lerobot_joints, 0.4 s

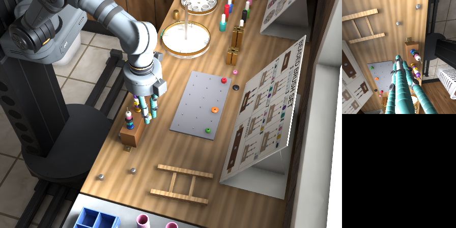R joints 61 -45 31 84 -21 75 19, 533 -246 151, 2 0 -100, -82 -57 -1, 17. Torso joints 672. Base. Camera 838 -956 1122, -19 59 -78, 96 29 -2
{"j1.pos": 60.7, "j2.pos": -45.2, "j3.pos": 31.5, "j4.pos": 84.2, "j5.pos": -20.8, "j6.pos": 74.6, "j7.pos": 18.7, "grip.pos": 13, "t1.pos": 671.6, "forward.pos": 0.0, "left.pos": 0.0, "turn_left.pos": 0.0}

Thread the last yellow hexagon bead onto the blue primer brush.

{"j1.pos": 63.9, "j2.pos": -47.2, "j3.pos": 19.5, "j4.pos": 92.8, "j5.pos": -22.4, "j6.pos": 79.8, "j7.pos": 20.1, "grip.pos": 10, "t1.pos": 671.5, "forward.pos": 0.0, "left.pos": 0.0, "turn_left.pos": 0.0}
